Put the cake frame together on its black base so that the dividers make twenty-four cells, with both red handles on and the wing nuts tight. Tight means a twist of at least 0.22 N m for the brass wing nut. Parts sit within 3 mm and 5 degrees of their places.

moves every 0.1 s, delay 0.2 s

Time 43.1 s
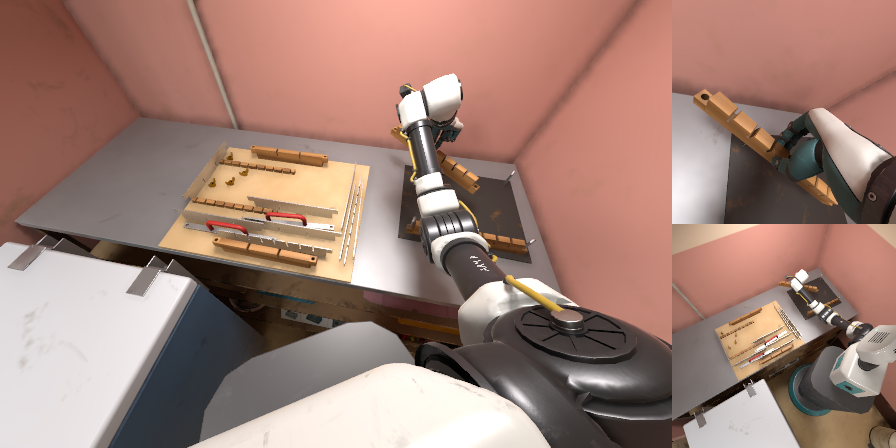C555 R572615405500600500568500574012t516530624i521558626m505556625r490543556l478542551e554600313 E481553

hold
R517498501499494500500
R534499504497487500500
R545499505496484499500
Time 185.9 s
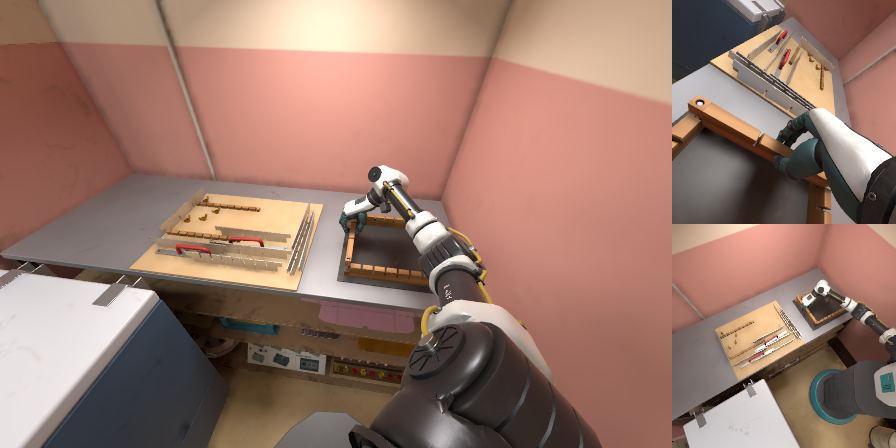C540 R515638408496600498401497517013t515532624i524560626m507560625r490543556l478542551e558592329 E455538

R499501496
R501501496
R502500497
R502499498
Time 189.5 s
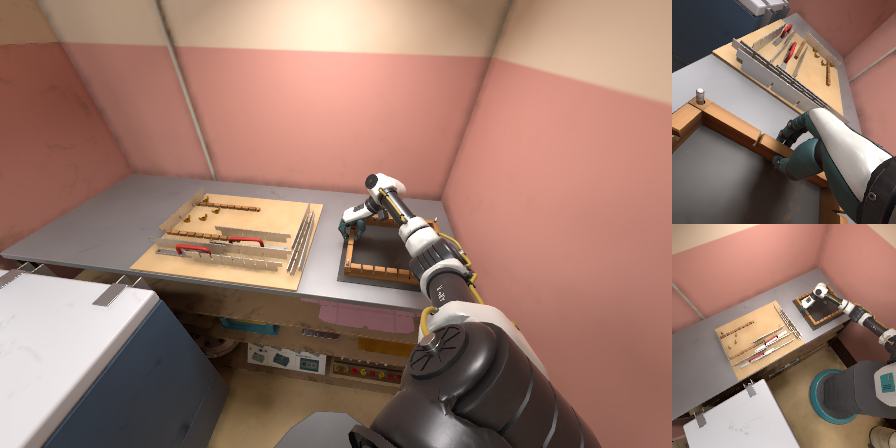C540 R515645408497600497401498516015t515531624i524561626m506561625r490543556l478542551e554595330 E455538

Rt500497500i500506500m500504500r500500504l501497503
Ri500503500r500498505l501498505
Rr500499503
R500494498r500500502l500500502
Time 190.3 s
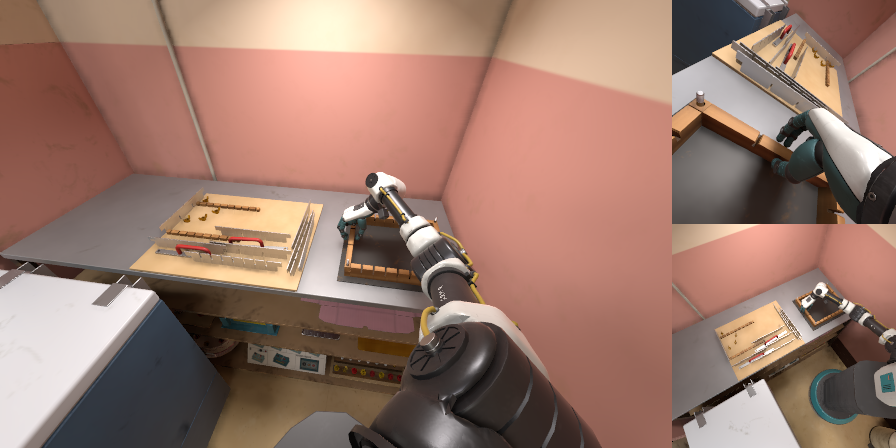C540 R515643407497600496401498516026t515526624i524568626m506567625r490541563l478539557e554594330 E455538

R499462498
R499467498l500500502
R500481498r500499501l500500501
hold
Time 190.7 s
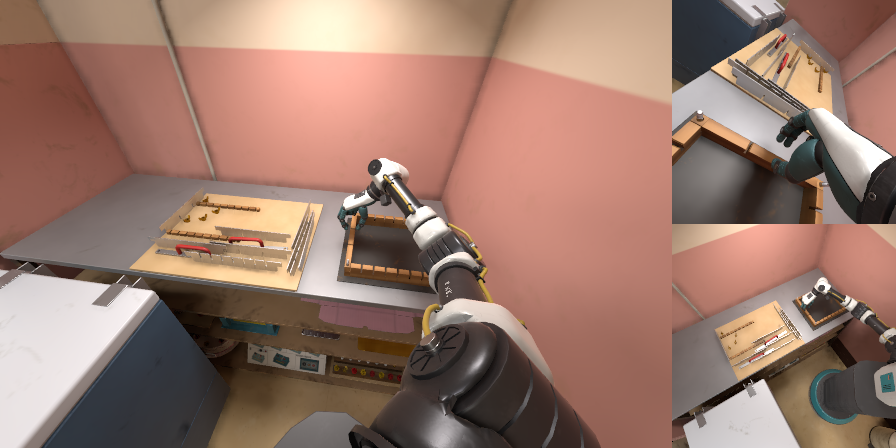C540 R515631407497600497401498516026t515526624i524567625m506567625r490541565l479539559e558590330 E455538

Rr500499501
hold
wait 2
B500500504
B500500515
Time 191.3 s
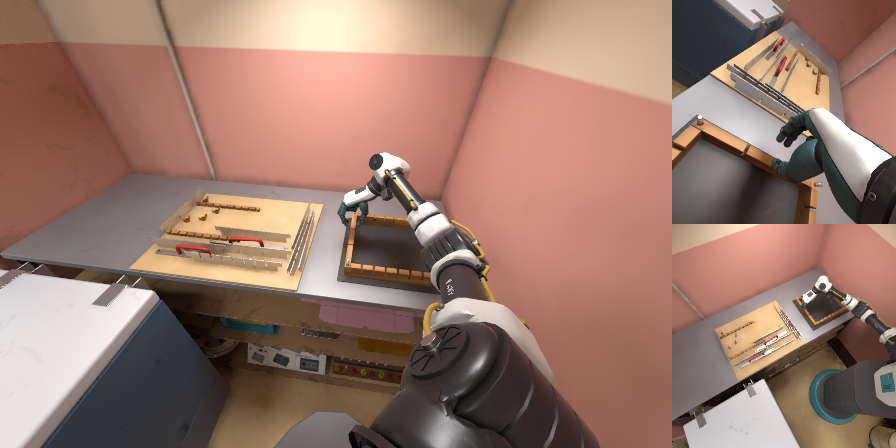C540 R515628407497600496401498516026t515526624i524567625m506567625r490540566l479539560e559588331 E455538

B501500531
B501500547
B501500560
B500500567
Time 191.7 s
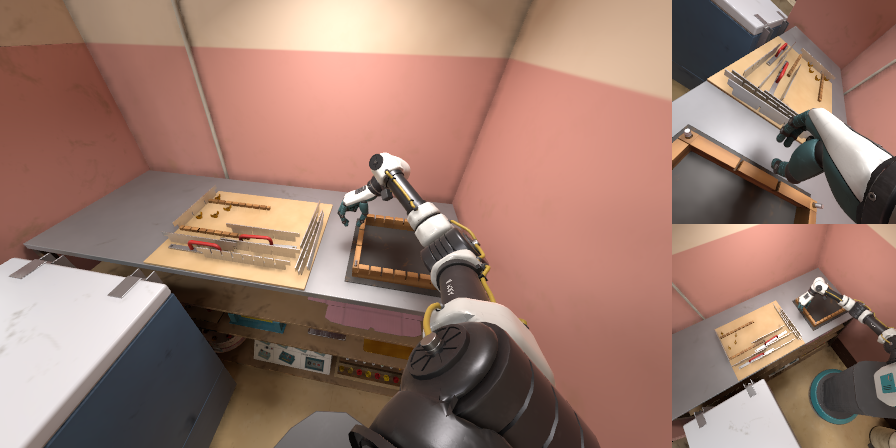C540 R515628408497600497401497516026t515526624i524567625m506567625r490540566l479539560e560588330 E455538

B500500569
B501500568
B501500561
B501500551
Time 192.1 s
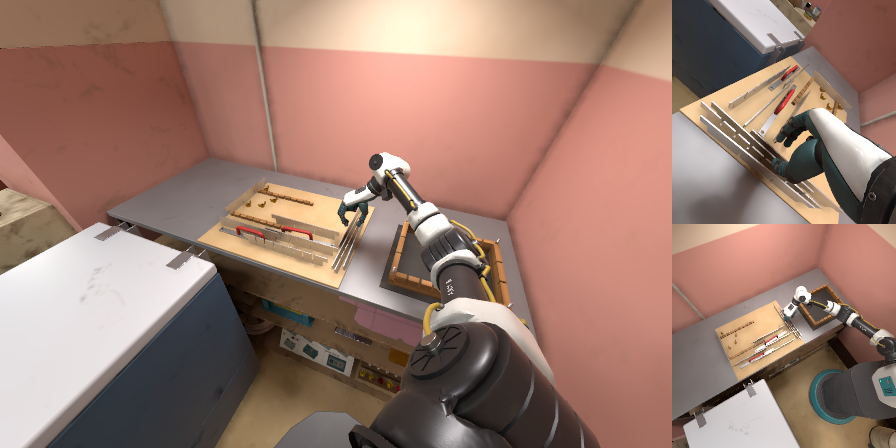C540 R515628407497600496401498516026t515526624i524567625m506567625r490540566l479539560e561588329 E455538

B500501537
B500501520
hold
hold
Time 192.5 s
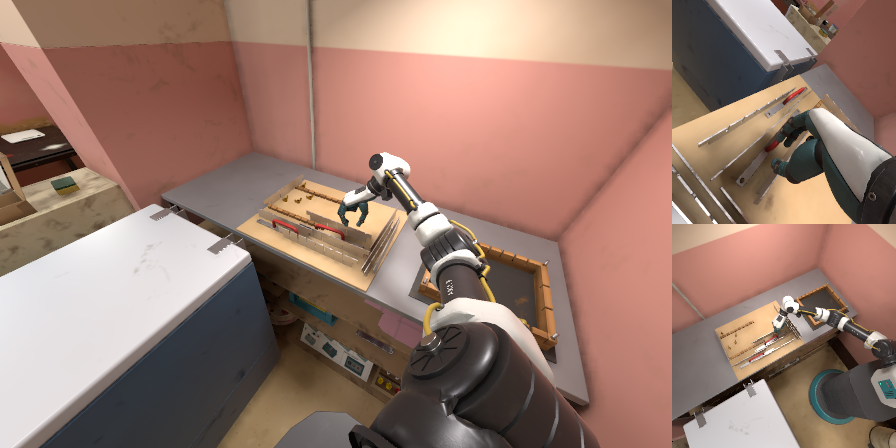C540 R515629407497600496401498516026t515526624i524567625m506567625r490540566l479539560e560588330 E455538

hold
hold
hold
hold
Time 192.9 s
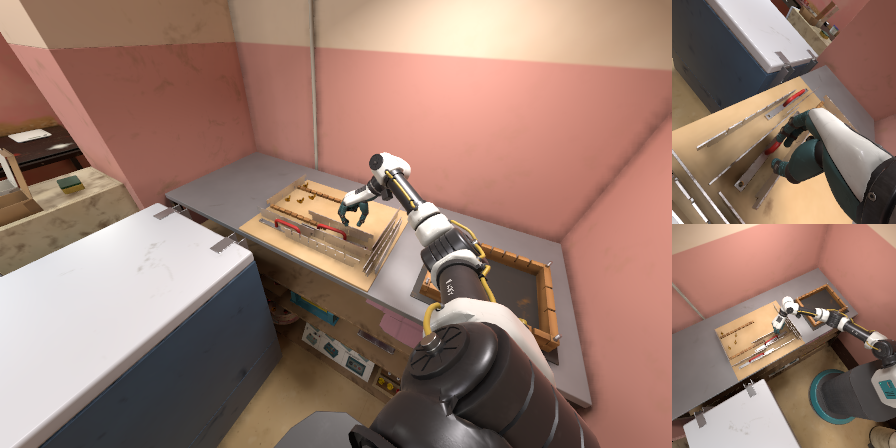C540 R515628407497600497401498516026t515526624i524567625m506567625r490540566l479539560e558588331 E455538

R496498497500508500500t500505500i500497500m500496500
R492498496500516499500
R490498494501520499500t500505500i500497500m500496500
R488498494501521500500i500497500m500497500
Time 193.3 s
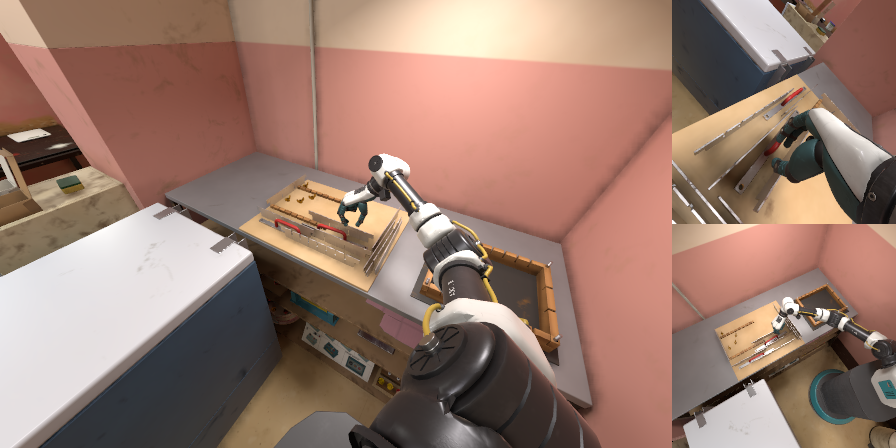C540 R514628407497600496403498523021t515529624i524565625m506565625r490540566l479539560e560588330 E455538

R488498494501521500500i500501500m500499500
R488498495501520500500t501507498i500498500m500497499r500500499l500500499
R488498495500520500500t500503499i500499500m500499500r500500499l501500500
R489498496500520500500t501509497i499496499m500496498r500500498l500500498
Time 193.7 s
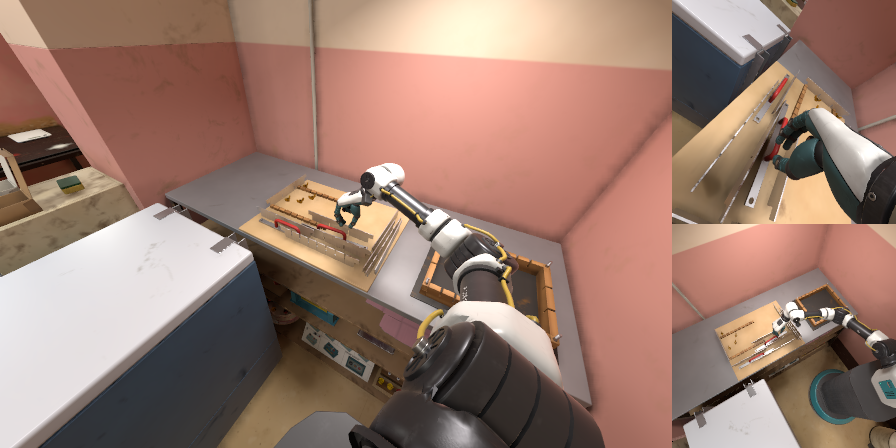C540 R509628406497600498413499550015t515533624i524563625m506561625r490540566l479539560e569587326 E455538

R488498495500521500500t499497501i500499500m500501501r500500501l500500501
R488499495500521500500t500502500i500499500m500499500r500500501l500501500
R488499495500520500500t501508498i500496499m499496499r500501498l501501498
R488499495500520499500t500496501i500500501m500501501r500500501l501500500
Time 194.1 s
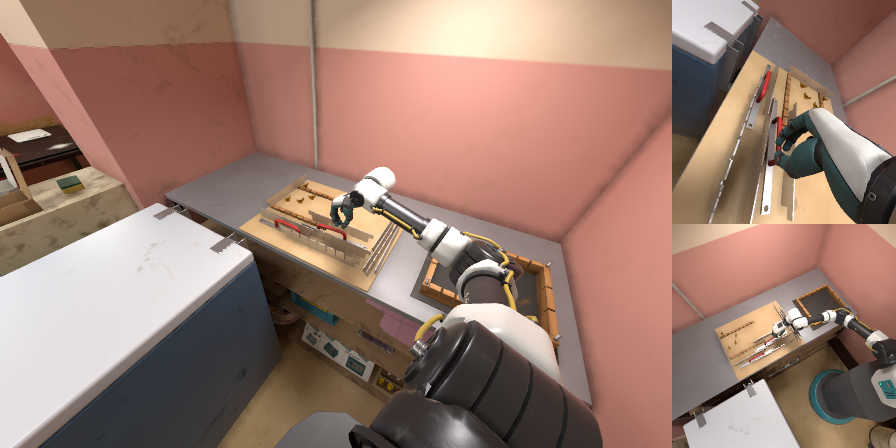C540 R505628404497600499431499572008t515537623i523561625m506559625r490540565l478539559e571590323 E455538

R488498495500520499500t499493502m500503501r500500501
R488498496500520499500l500500502
R488498496500520499500l500500501
R488499495500520499500
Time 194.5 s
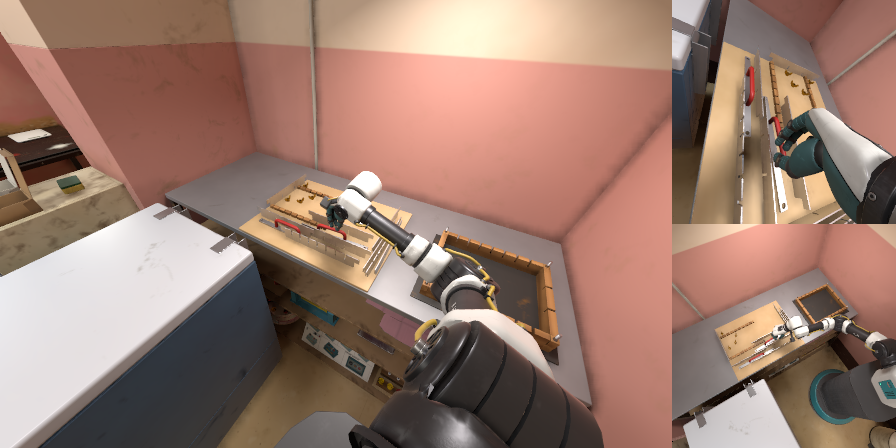C540 R500628403497600500454499589011t515535624i523560626m506560625r490540566l479539559e564600321 E455538

R488499495500521499500
R489499495500520499500
R488499495500520499500
R488499496500520499500
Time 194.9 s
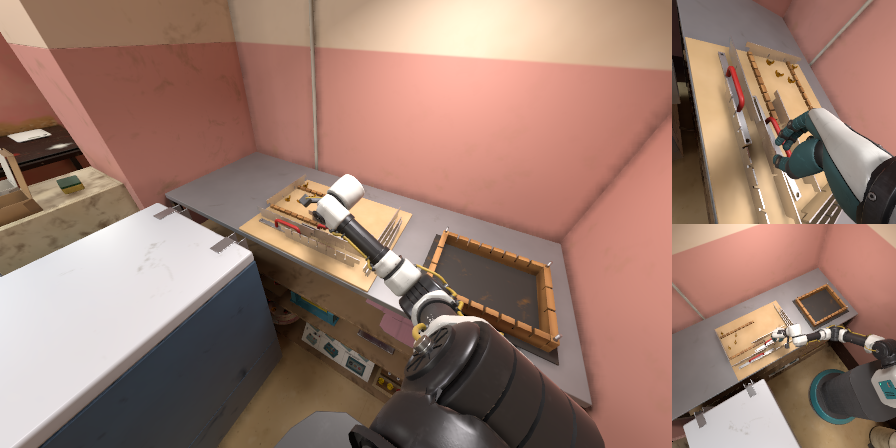C540 R496628401498600500482500598013t515533625i523561626m506561625r490540566l479539560e549611319 E455538

R488498496500520499500
R489498495500520499500
R489498495500520499500
R489498495500520499500
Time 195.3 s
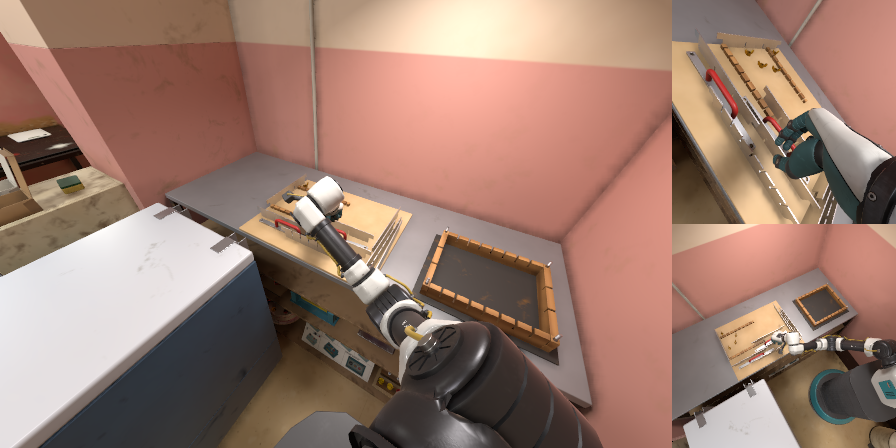C540 R491628400499600500510500599013t515533625i523561626m506561625r490540566l479539560e532617317 E455538

R489498495500520499500
R489501495500519499500
R491510496500515499500
R494519497500511500500
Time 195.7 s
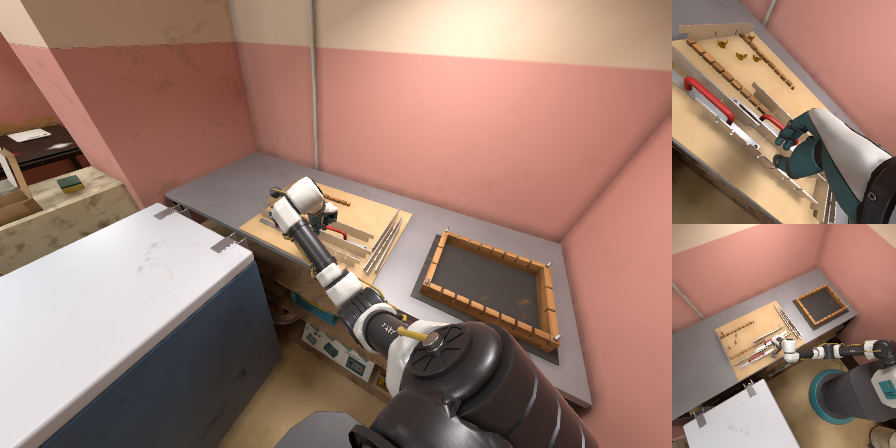C540 R487628399500600500538500593013t515533625i523561626m506561625r490540566l479539560e517618315 E455538

R498515498
R500506498500502500500
hold
hold
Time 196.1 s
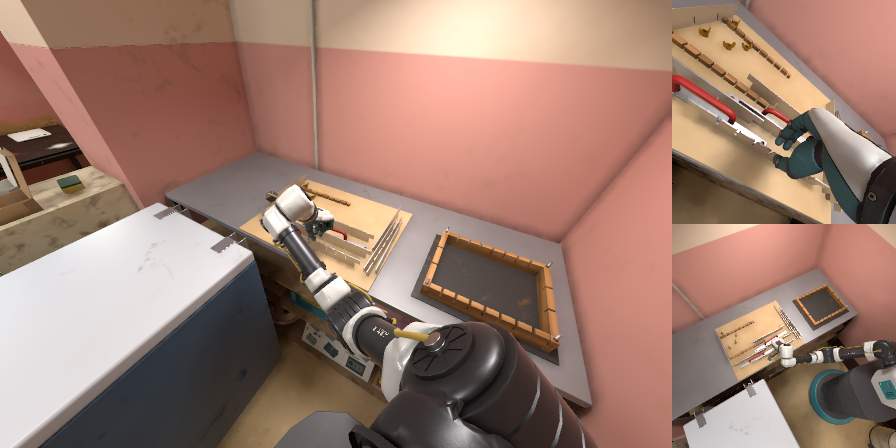C540 R485634398500600500550500587013t515533625i523561626m506561625r490540566l479539560e511618313 E455538

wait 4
R501503501
R502509503
R502512503500501500500
R502511502
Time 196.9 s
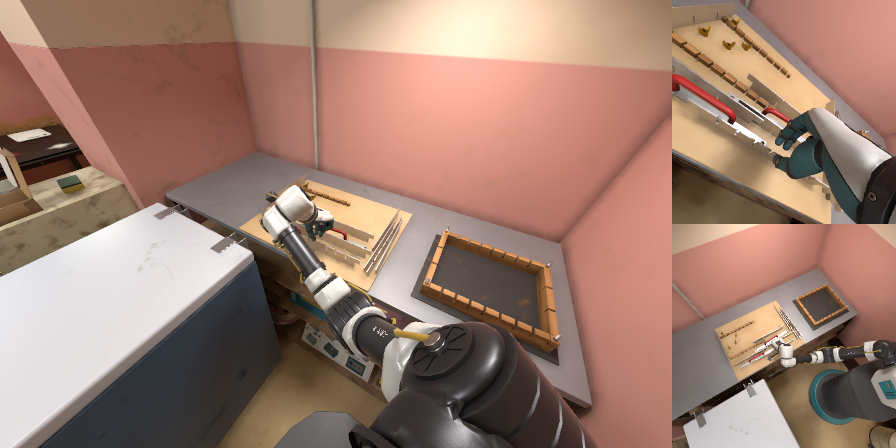C540 R485635398500600500550500587013t515533625i523561626m506561625r490540566l479539560e511618313 E455538

R501510500
R500510499
R500510498
R500509499
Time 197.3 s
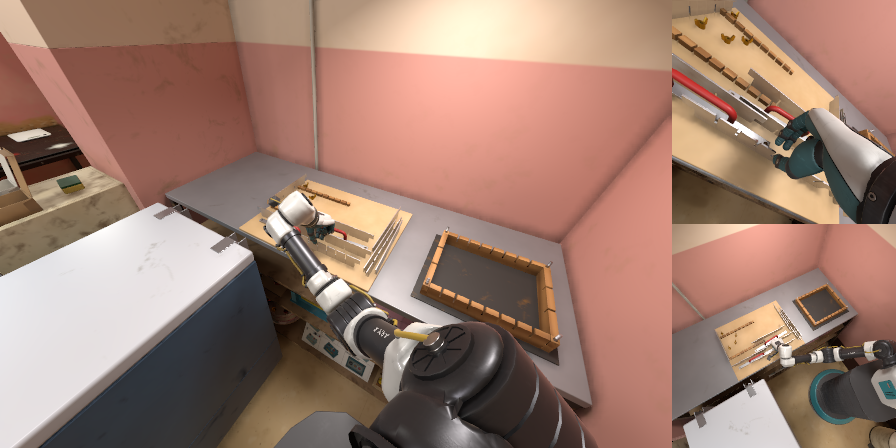C540 R485640400500600500551500586013t515533625i523561626m506561625r490540566l479539560e511619312 E455538

hold
R500500499
hold
Rt500506500i500494500m500495500
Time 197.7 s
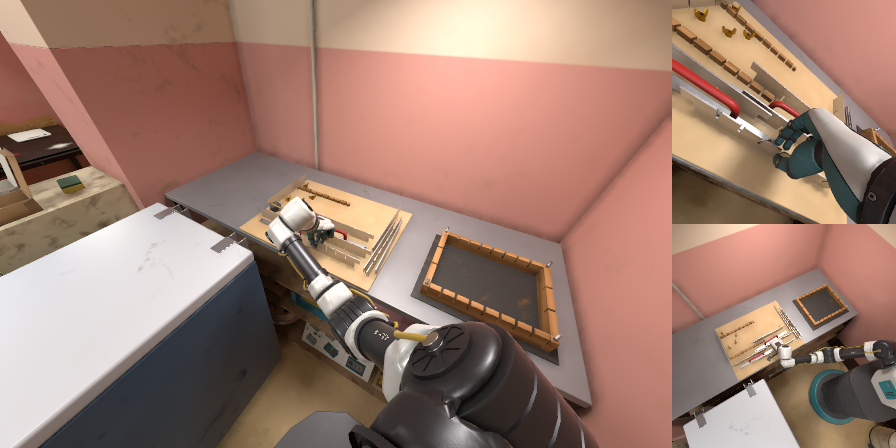C540 R485645400500600500551500586013t515533625i523561626m506561625r490540566l479539560e512620311 E455538

hold
Rt500506500i500493500m500495500
Rt500505500i500494500m500495500
Ri500496499m500495500
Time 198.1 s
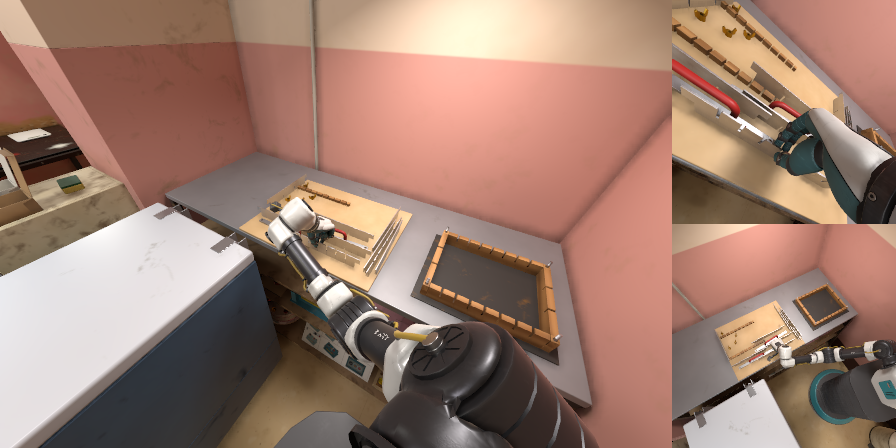C540 R485645400500600500551500586004t515538625i524556626m506557625r490540566l479539560e512620311 E455538

Rt500504499m500500499
Rt501509497i499495498m500499498r500500498l500500499
Rt501512496m500498498r500500497l500500497
Rt501510496r500500497
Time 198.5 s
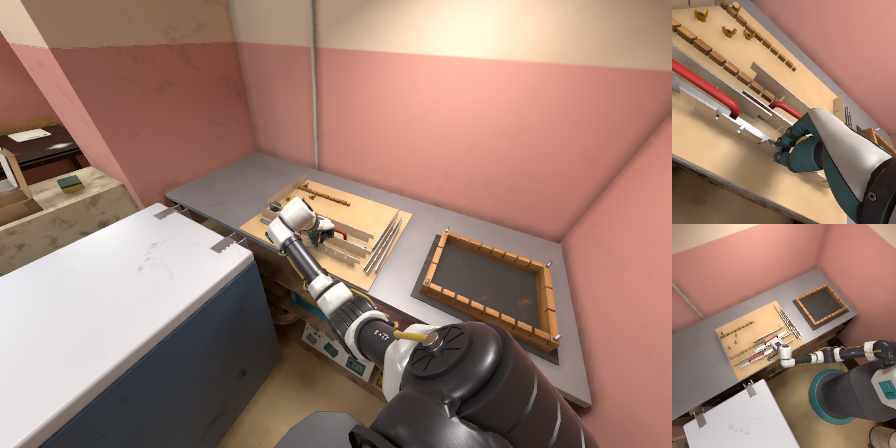C540 R485645400500600500551500586000t515538625i524552626m506554625r490540566l479539560e512620311 E455538

R500497498i499498499m500499500r500500497l501500497
R500492498r500500497
R500486498t502510497r500500497l501501498
R500479499i500499499m499497498r500500497l500500498
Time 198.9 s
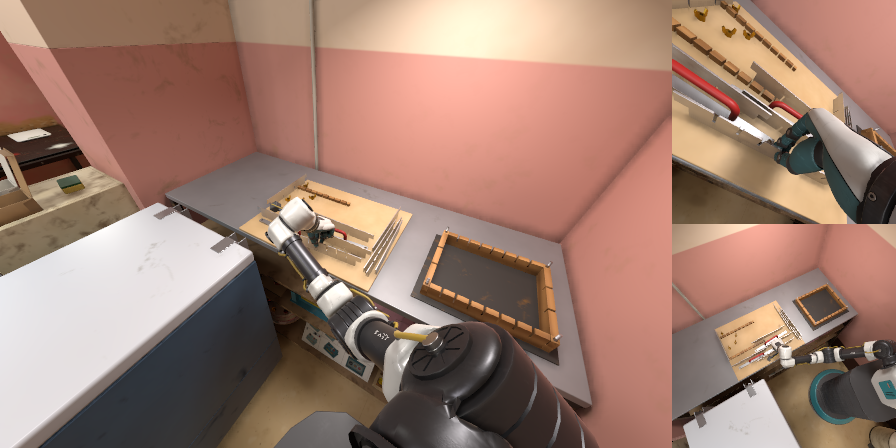C540 R486644399500600500551500586000t514538625i523551626m507554625r490540562l479539556e512620311 E455538

R500475499
R500468499i500500499r500501498l500501498
R500463499
R500460499
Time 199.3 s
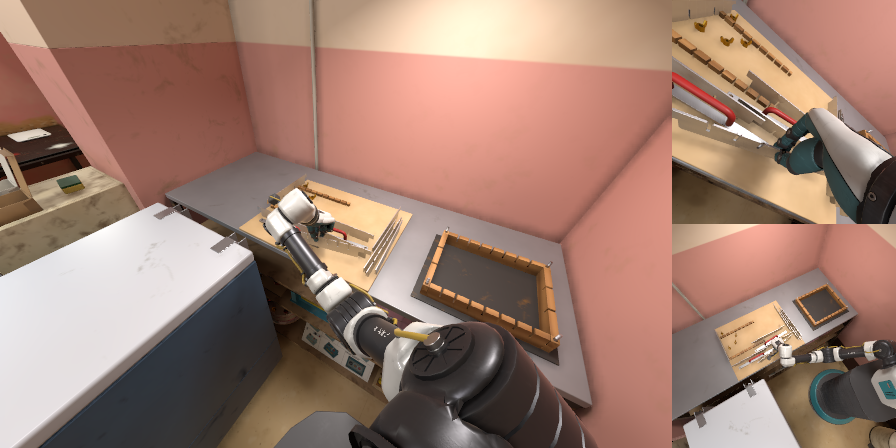C540 R486637400500600500551500586000t514538625i523550626m506554624r490540559l479539554e511618313 E455538

R500463498t503510497m500497499r499501499
R500475498
hold
hold
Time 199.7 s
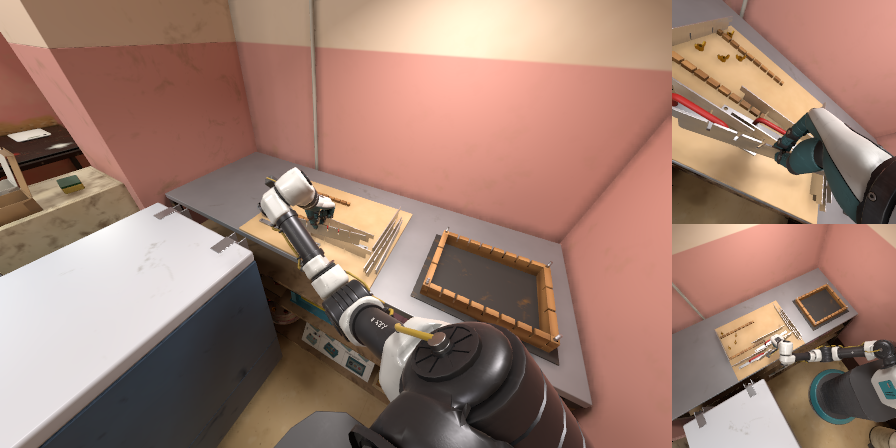C540 R486622399500600500551500586000t514538625i523550626m506554625r490542558l479541553e509614317 E455538

hold
hold
hold
B502501494
B504503482
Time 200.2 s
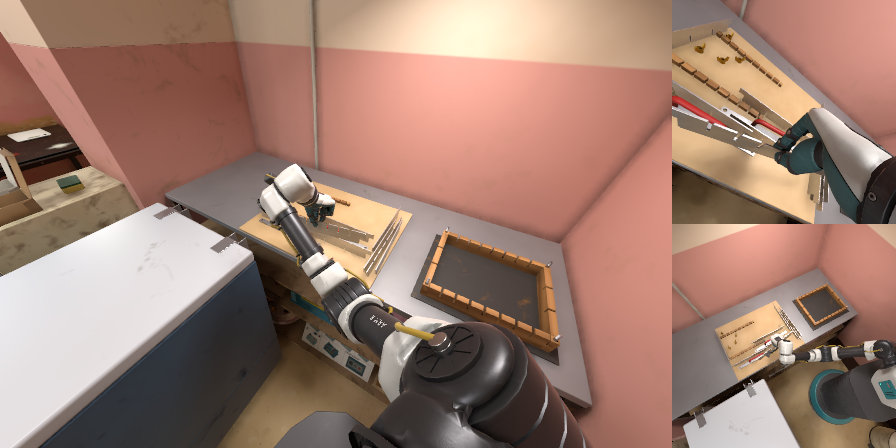C540 R486621399500600500551500586000t514538625i523550626m506554625r490542558l479541552e508613318 E455538

B507504469
B510506457
B514507446
B516508437
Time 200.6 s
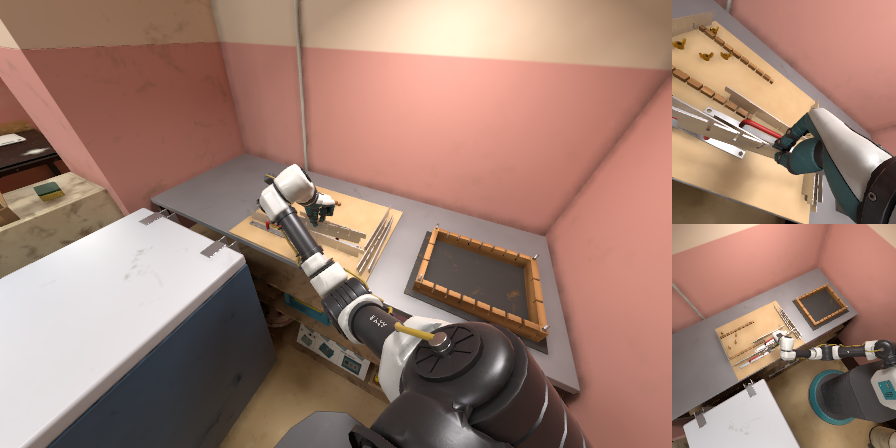C540 R485621400500600500551500586000t514538625i523550626m506554625r490542558l479541552e507613318 E455538

B518509430
Rt504510497m500496498 B518509425
B519509423
B519510423
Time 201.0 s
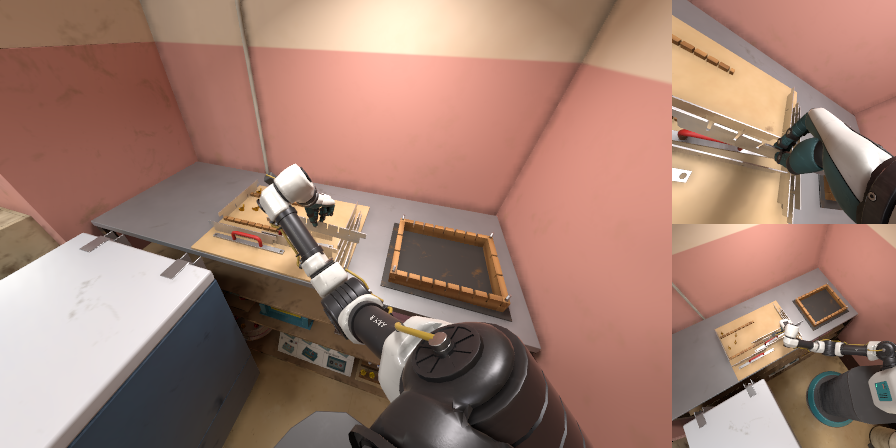C540 R485622400500600500551500586000t514538625i523550626m506554625r490542558l479541552e506613318 E455538

B519510425
B518509428
B516508436
B514507443
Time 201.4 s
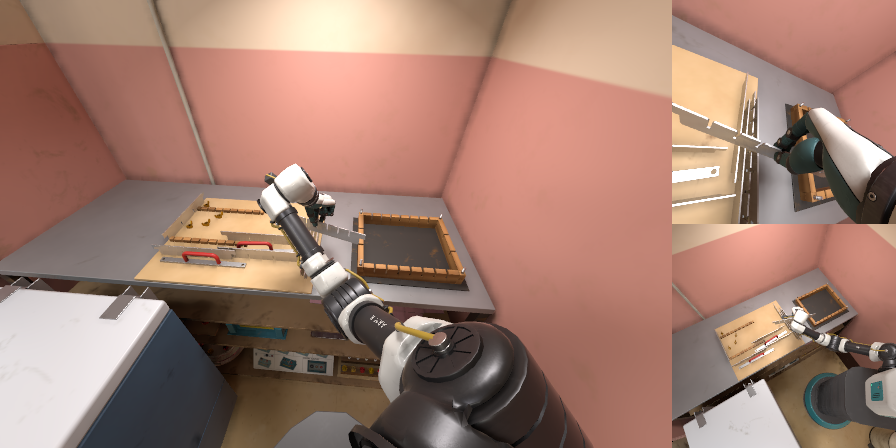C540 R486621400500600500551500586000t515538625i523551626m506554624r490542558l479541552e507613318 E455538

B512506452
B508505464
Rt501510497i500500499 B505503477
B502501490
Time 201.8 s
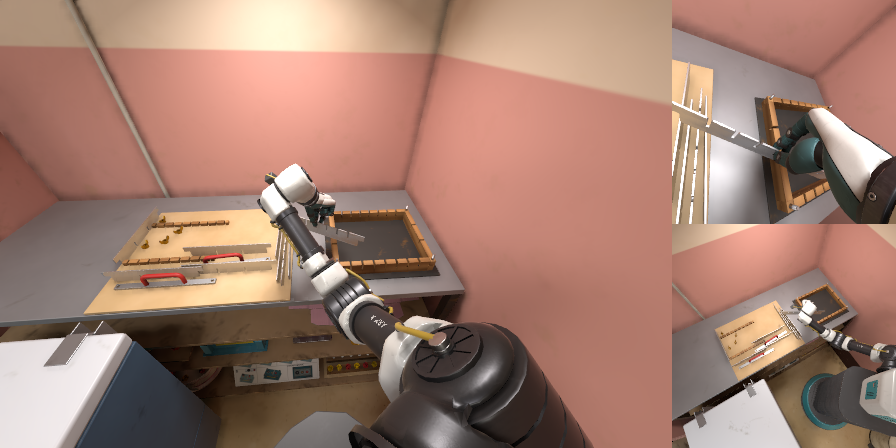C540 R486622399500600500551500586000t516538625i523551626m506554624r490542558l479541552e508613318 E455538

hold
hold
R518497508501495499500 B500500500
R536497518502489499500
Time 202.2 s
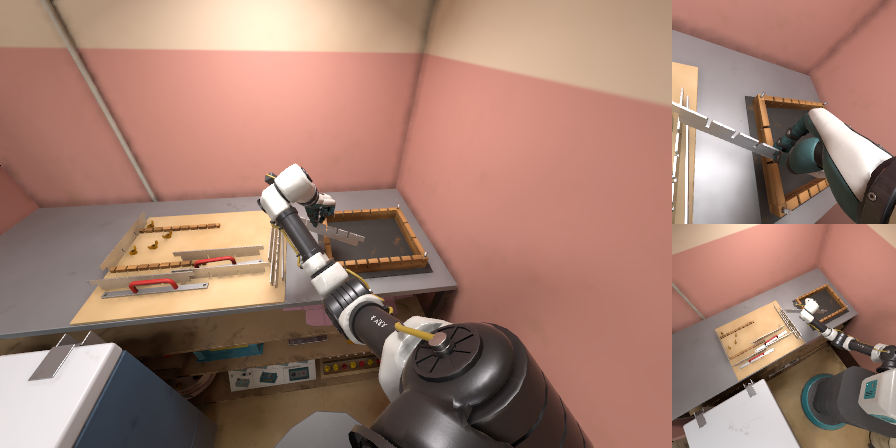C540 R486622399500600500551500586000t516538625i523551626m506554624r490542558l479541552e509613318 E455538

R548498525502486499500
R548498525502486499500
R545497523502486499500
R544497522502486499500
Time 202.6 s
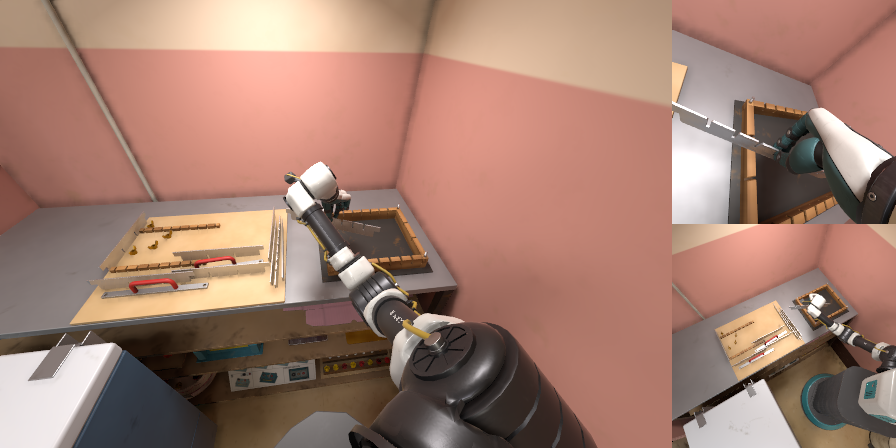C540 R500622407501600502538498593000t516538625i523551626m506554624r490542558l479541552e523612321 E455538

R545497523502486499500t500510497
R545498523503487499500
R541503520503488499500
R532510516502491500500
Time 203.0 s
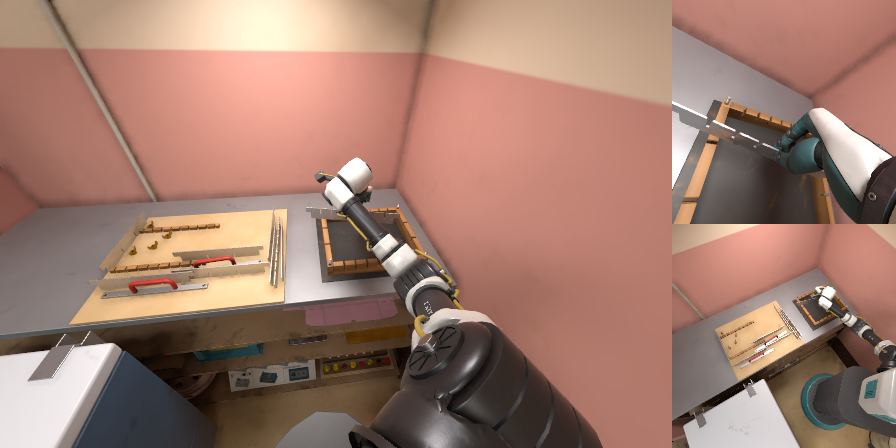C540 R518622418502600504518495598000t515538625i523551626m506554624r490542558l479541552e546605325 E455538

R518517509501495500500
R506520502
R500514498
R500504498
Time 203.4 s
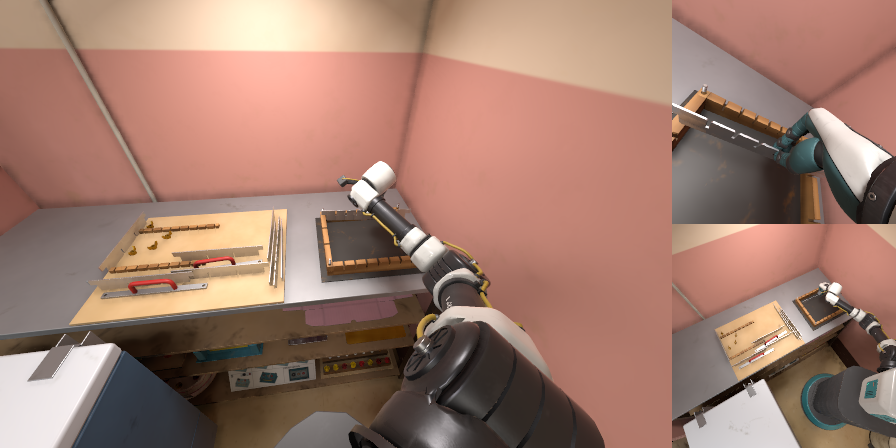C540 R529627424502600506507493600000t515538625i523551626m506554624r490542558l479541552e560598325 E455538

hold
hold
hold
hold
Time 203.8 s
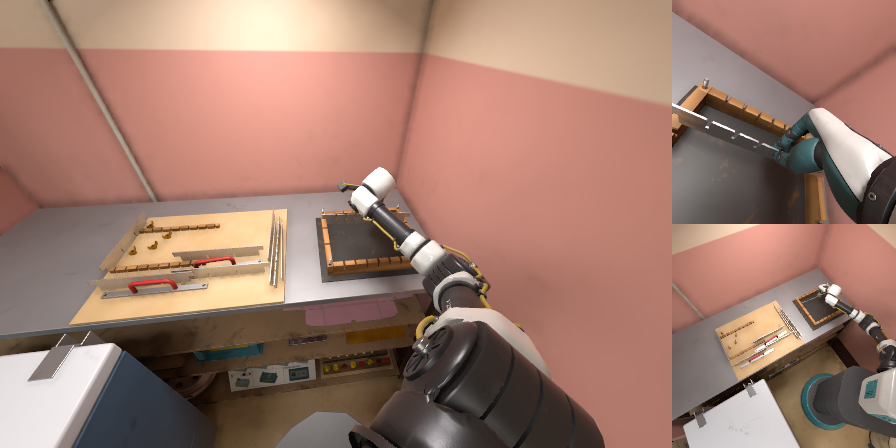C540 R529630424502600507507493599000t515538625i523551626m506554624r490542558l479541552e560599323 E455538

hold
R500501499499496500500
R501503499498494499500
R502502499498495499500
hold
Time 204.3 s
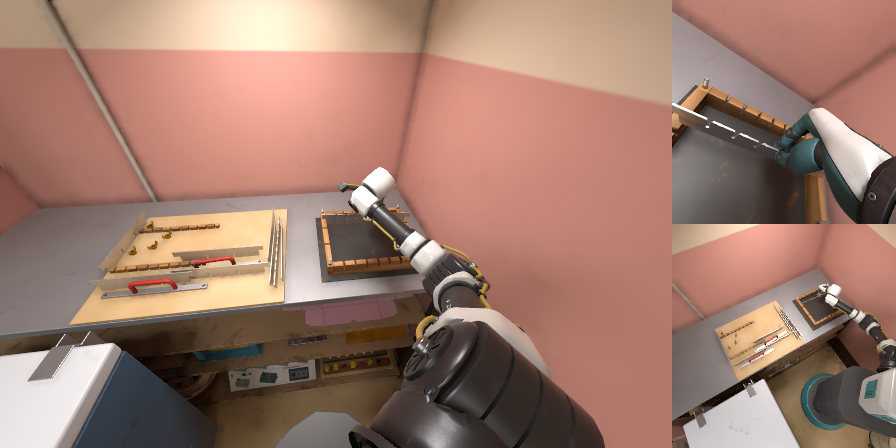C540 R529631424502600506506494600000t515538625i523551626m506554624r490542558l479541552e561599323 E455538

hold
hold
hold
hold
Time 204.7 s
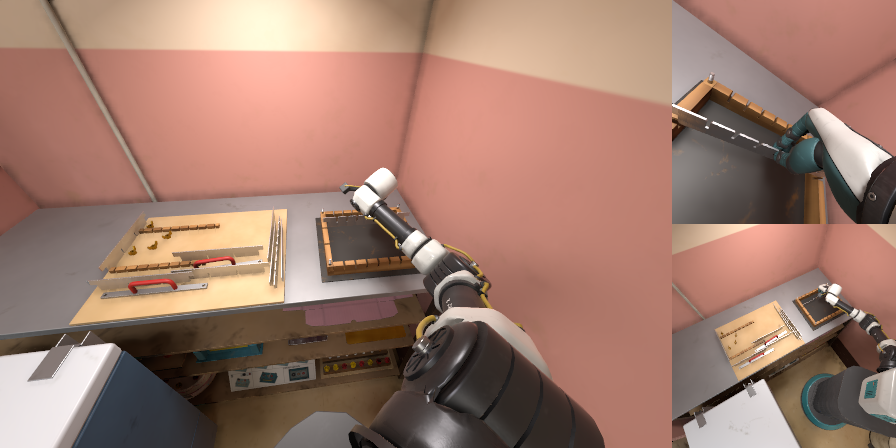C540 R529632424503600504501495600000t515538625i523551626m506554624r490542558l479541552e561599324 E455538

hold
R500499499
R500500498499500500500t499510497m500496498
R500501498
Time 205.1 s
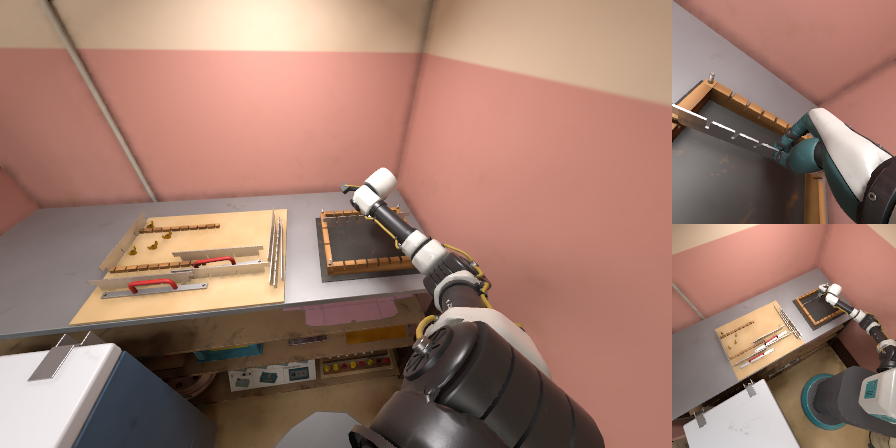C540 R529632424503600505501495600000t515538625i523551626m506554624r490542558l479541552e561599324 E455538

R500502498
R500505499
R500507499
R500505498
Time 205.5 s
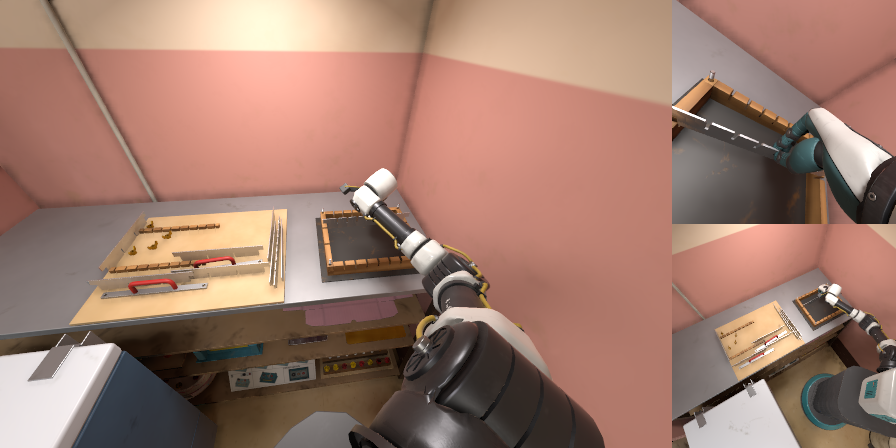C540 R530633424503600504501496600000t515538625i523551626m507554624r490542558l479541552e560599324 E455538

hold
hold
hold
R499497499
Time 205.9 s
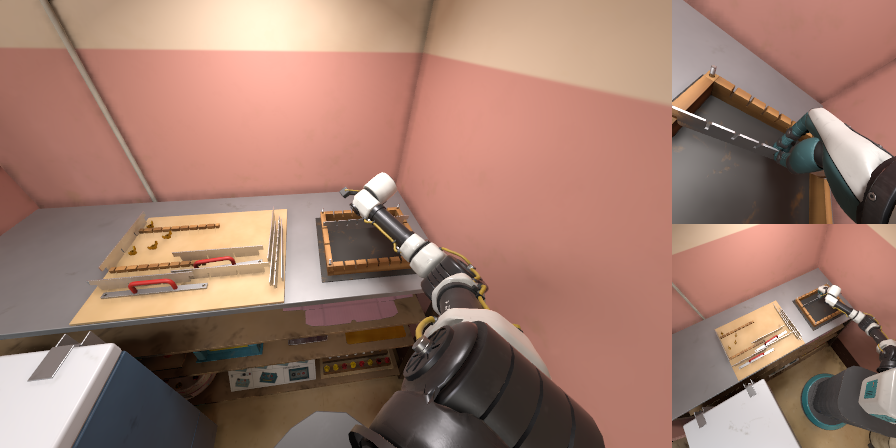C540 R530636423503600503501497600000t515538625i523550626m507554624r490542558l479541552e560600323 E455538

hold
hold
hold
R500501499500502500500
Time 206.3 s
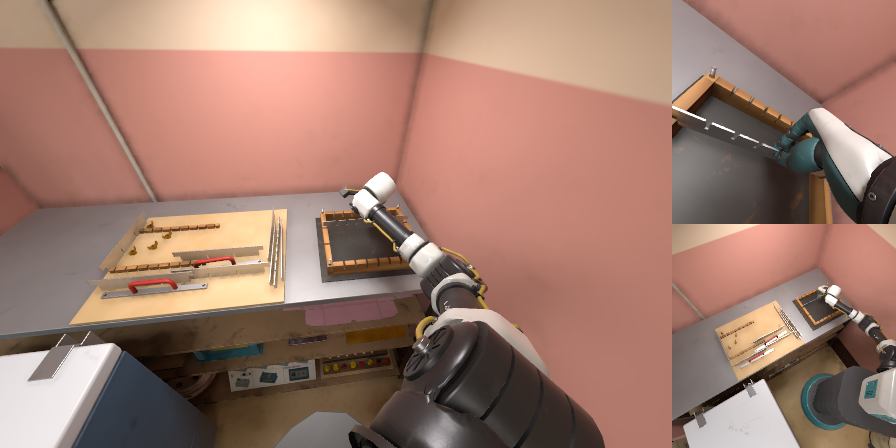C540 R529636424503600504501496600000t515538625i523550626m507554624r490542558l479541552e559601323 E455538

R499504499500503500500
R499505499
R500504499
R500504498
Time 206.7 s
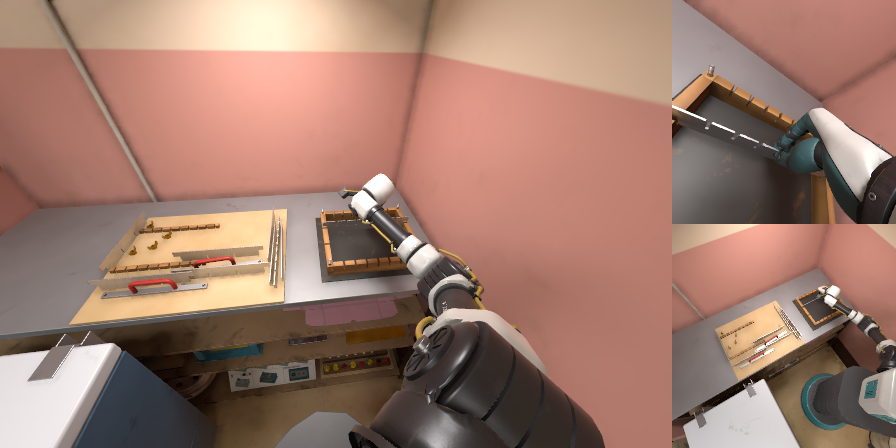C540 R529637424503600503504497600000t515538625i523551626m507554624r490542558l479541552e558602323 E455538

R500504498
R500505498
R500507498
R500509498
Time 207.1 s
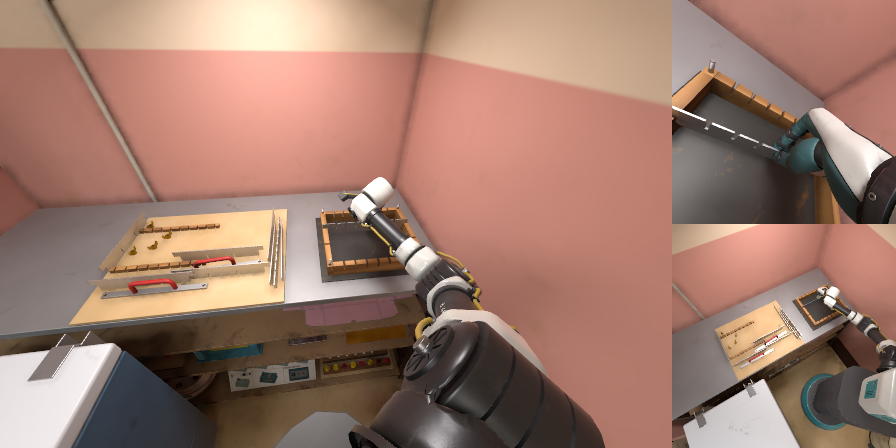C540 R529640424503600503504497600000t515538625i523550626m507554624r490542558l479541552e557603323 E455538

R500508499
R500504499
hold
hold
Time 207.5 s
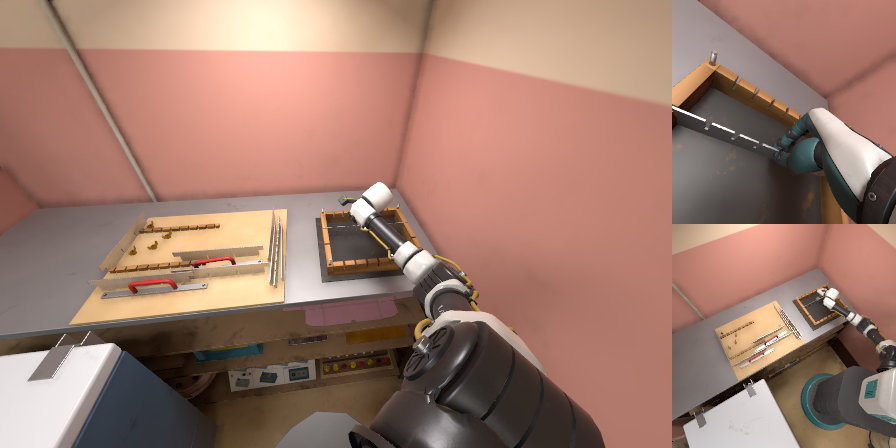C540 R529644424503600503504497600000t515538625i523550626m507554624r490542558l479541552e556604322 E455538

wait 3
Rt500505498m499498499
Rt500499500m500499500
Rt500498500i500502501m500502500
Rt500497500i501508502m501505500
Rt500494499i501513501m500508500r500500502l500500502
Rt500496499i500512500m500505500r500498503l500499504
